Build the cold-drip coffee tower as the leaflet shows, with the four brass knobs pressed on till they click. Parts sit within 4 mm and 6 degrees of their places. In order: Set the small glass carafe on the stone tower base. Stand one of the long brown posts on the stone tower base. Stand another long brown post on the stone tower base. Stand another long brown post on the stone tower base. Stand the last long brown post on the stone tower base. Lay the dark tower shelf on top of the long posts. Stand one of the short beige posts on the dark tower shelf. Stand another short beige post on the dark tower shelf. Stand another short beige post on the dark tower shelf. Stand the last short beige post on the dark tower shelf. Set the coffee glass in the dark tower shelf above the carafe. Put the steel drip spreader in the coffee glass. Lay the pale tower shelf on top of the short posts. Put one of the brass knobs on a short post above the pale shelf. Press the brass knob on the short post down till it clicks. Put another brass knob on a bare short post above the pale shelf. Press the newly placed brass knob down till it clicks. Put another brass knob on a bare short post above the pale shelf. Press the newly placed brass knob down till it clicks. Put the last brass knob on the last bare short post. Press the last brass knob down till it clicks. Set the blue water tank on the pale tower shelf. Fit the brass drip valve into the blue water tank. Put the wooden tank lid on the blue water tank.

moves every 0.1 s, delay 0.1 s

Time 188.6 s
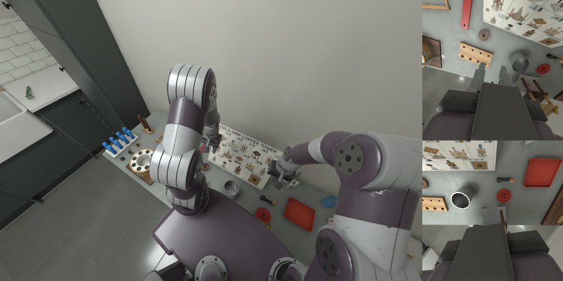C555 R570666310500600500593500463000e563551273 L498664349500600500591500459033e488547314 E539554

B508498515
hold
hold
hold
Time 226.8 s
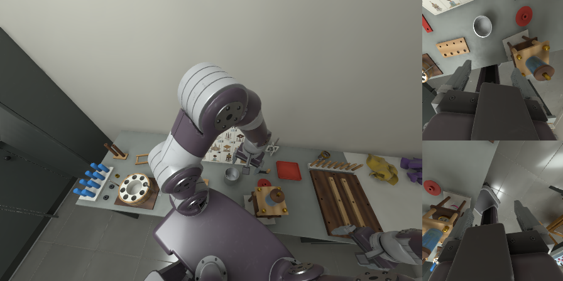C555 R625666248500600500548500412092e593549238 L533650320501600499586499449091e498538296 E539554

L456507534501490501500
L456508534501490501500
L456508534501491501500
L458509532501491501500
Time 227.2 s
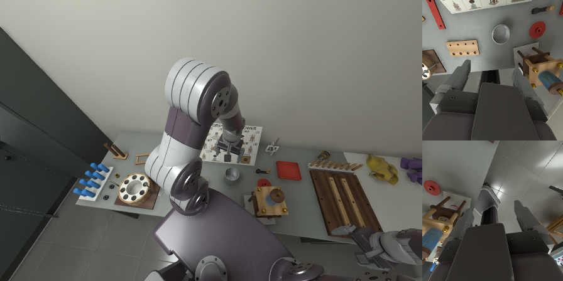C555 R625666248500600500548500412092e593549237 L516652334501600500592499461094e493539302 E539554

L462509529501492501500
L469508523501493501500
L477505517501495501500
L485503510501497502500
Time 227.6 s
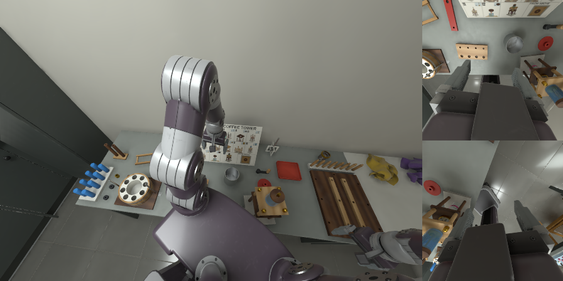C555 R625666248500600500548500412092e593549237 L501656346501600500596498472094e489541310 E539554

L493501505
hold
hold
L499500499
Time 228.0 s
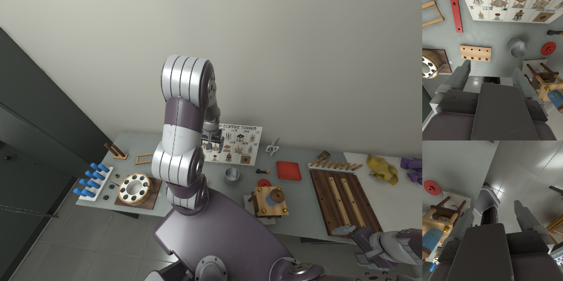C555 R625666248500600500548500412092e593549237 L498657349500600500597500475094e488542312 E539554

hold
hold
hold
hold
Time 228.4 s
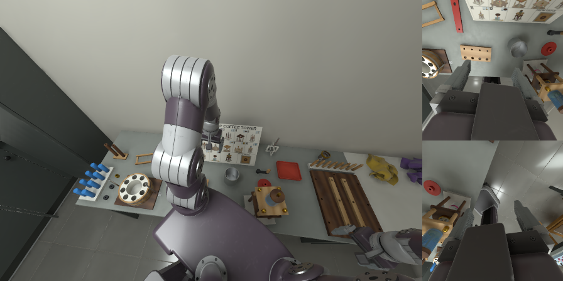C555 R625666248500600500548500412092e593549237 L498657349500600500597500475094e488542312 E539554

hold
hold
hold
hold
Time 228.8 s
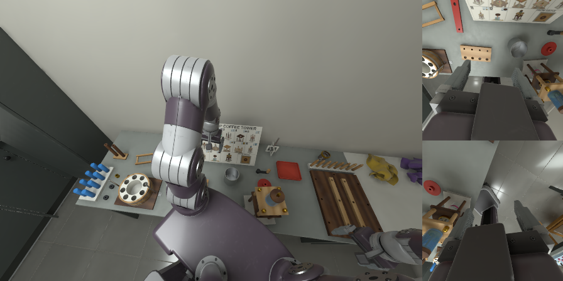C555 R625666248500600500548500412092e593549237 L498657349500600500597500475094e488542312 E539554

done
